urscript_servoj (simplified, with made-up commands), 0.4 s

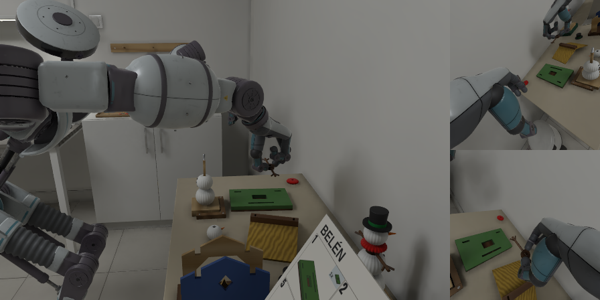R joints -7 115 40 101 108 -41 0, 782 -393 171, 4 4 -100, 89 44 5, 9, tips 24 36 133, 26 76 135, 8 55 84. L joints 128 38 -73 118 72 -81 49, 681 -12 221, 0 0 -100, -86 51 0, 85, tips 21 -5 153, 34 -111 155, 9 -111 154. Torso joints 273. Base. Camera 549 -1213 522, 12 94 -33, 99 -13 -1
right: servoj([-0.1171, 2.0038, 0.7018, 1.7637, 1.8830, -0.7197, -0.0047])
right: rq_move(236)
right: set_thumb([0.024, 0.036, 0.133])
right: set_index([0.026, 0.076, 0.135])
right: set_middle([0.008, 0.055, 0.084])
left: servoj([2.2401, 0.6667, -1.2794, 2.0681, 1.2528, -1.4105, 0.8611])
left: rq_move(73)
left: set_thumb([0.021, -0.005, 0.153])
left: set_index([0.034, -0.111, 0.155])
left: set_middle([0.009, -0.111, 0.154])
set_torso([0.273])
set_base([0.000, 0.000, 0.0000])

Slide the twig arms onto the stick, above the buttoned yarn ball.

right: servoj([0.0666, 1.9273, 0.6297, 2.0306, 1.7002, -0.7982, 0.2609])
right: rq_move(244)
right: set_thumb([0.024, 0.038, 0.132])
right: set_index([0.026, 0.074, 0.134])
left: servoj([2.2406, 0.6661, -1.2800, 2.0680, 1.2518, -1.4111, 0.8612])
left: rq_move(72)
set_base([0.000, 0.000, -0.0002])
